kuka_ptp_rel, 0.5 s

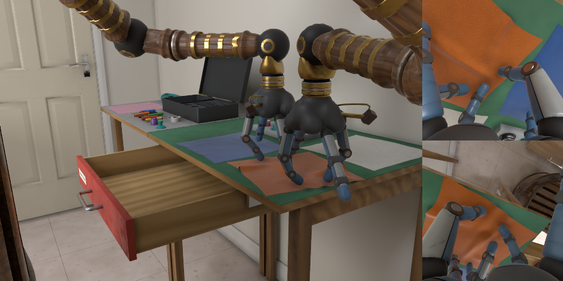R joints 41 54 -95 110 54 -97 -82, 567 -76 838, 0 0 -100, -87 50 0, 44, tips 0 -32 179, 146 0 157, 0 32 179, -145 0 159. L joints 39 63 -98 102 62 -88 35, 621 102 836, -1 0 -100, -86 50 1, 34, tips 0 29 177, 139 0 163, 0 -25 176, -139 0 163. Torso joints 384. Base. Camera -70 -560 1134, 58 78 -26, 80 -60 -3

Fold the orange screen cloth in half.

R: PTP_REL {A1 0.12, A2 -0.01, A3 -0.08, A4 0.00, A5 -0.02, A6 0.05, A7 -0.08}
R: GRIP(43.5)
L: PTP_REL {A1 -0.07, A2 -0.05, A3 -0.01, A4 -0.13, A5 -0.04, A6 0.06, A7 -0.03}
L: GRIP(53.6)
L: SET_thumb({thumb_x 0.0, thumb_y 4.3, thumb_z 1.9})
L: SET_middle({middle_x 0.0, middle_y -5.3, middle_z 1.9})
